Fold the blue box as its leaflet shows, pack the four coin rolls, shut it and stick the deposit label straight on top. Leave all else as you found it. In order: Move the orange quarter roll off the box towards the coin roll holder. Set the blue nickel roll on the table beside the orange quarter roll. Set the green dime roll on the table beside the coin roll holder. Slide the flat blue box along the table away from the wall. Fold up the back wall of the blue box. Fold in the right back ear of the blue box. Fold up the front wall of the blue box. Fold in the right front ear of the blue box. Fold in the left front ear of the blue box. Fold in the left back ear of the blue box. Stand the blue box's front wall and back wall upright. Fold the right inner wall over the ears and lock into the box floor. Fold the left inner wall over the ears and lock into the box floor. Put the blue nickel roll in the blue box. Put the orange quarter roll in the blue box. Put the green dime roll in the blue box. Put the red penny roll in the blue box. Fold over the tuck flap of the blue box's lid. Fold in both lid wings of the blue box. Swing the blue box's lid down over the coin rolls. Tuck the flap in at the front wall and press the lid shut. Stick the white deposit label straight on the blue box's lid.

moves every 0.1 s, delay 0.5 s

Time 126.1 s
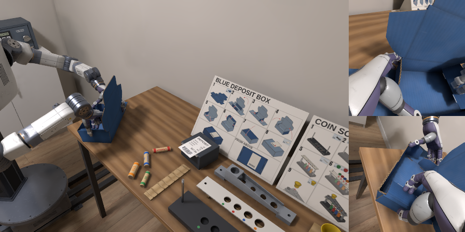C535 R409676474500600490507510599041t515520624i523575625m506576624r490541560l478540555e353643401 L416677518498560420401488493096t523528614i521378614m504378616r488385617l472388597e336658615

R500517489496500501500t501509498i500495500m500494500r500501499
R500517489t501510498i500494500m500493500r500501498l500500498
R500517488t501510498i500493500m500491500
R500517487494501502500t501511498i500492500r500501498l500501498
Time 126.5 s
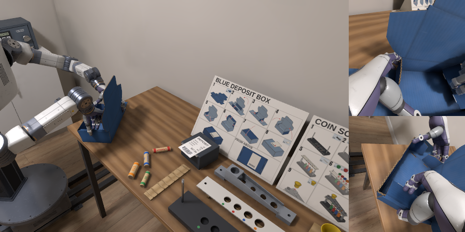C535 R409676474499598481506519598042t515520624i523576624m506577624r490541560l478540555e355641403 L416677518498560420401488493096t523528614i521378614m504379616r488385617l472388597e336658615

R500517487m500490499r499501498
hold
R500517491495500502500l501501499
Rt501512498i499491499r500501499
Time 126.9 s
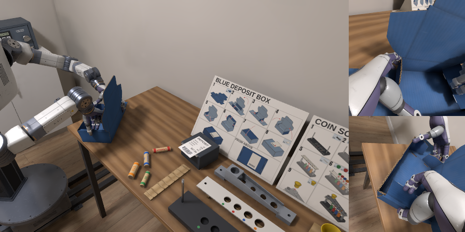C535 R409676473500598481506519598041t515522624i523577625m506578624r490542559l478540553e355641402 L415677518498560420401488493096t523528614i521378614m504379616r488385617l472388597e336658615

hold
hold
R500516491t501520495i499487498m499487498l500499500
Rt501521494r500499501l500499501
